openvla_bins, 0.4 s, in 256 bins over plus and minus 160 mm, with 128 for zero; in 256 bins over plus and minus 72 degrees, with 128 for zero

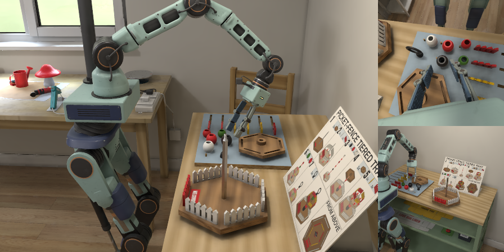R 175 11 1479, -48 86 18, -37 -38 85, 53. Base. Camera 701, -2 -91 -41

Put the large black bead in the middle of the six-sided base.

120 136 132 128 128 128 98 128 128 128
